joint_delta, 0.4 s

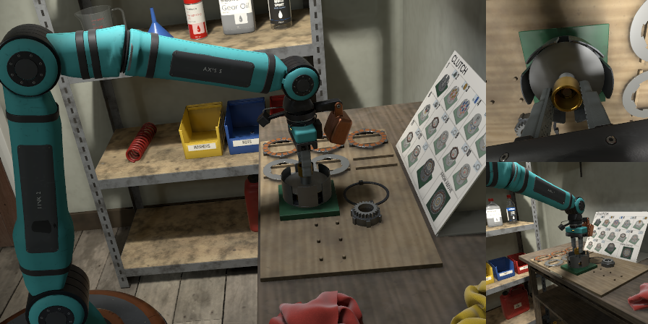R joints 0 6 104 0 70 5, 700 0 112, 0 0 -100, 9 100 0, 33. Camera 402 -1146 793, 12 87 -48, 97 -20 -13

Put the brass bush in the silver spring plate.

R500506517500477500496
